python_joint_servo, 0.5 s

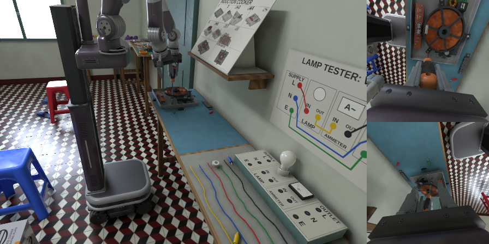R joints 31 12 29 136 96 26 152, 311 -227 269, 30 33 -90, -95 18 -25, 48. L joints -34 33 33 86 0 29 -59, 398 -36 209, 0 0 -100, 100 -5 0, 33. Torso joints 885. Base. Camera 40 -1300 603, 29 82 -49, 95 -31 5
right.servo_j([0.538, 0.213, 0.514, 2.365, 1.678, 0.450, 2.648])
right.gripper.move(0.048)
left.servo_j([-0.586, 0.579, 0.570, 1.494, -0.001, 0.503, -1.029])
left.gripper.move(0.033)
torso.move(0.885)
base.move(0.000, 0.000, 0.000)

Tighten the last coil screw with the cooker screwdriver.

right.servo_j([0.537, 0.214, 0.512, 2.365, 1.676, 0.449, 2.651])
left.servo_j([-0.588, 0.584, 0.573, 1.494, -0.008, 0.490, -2.187])
left.gripper.move(0.023)
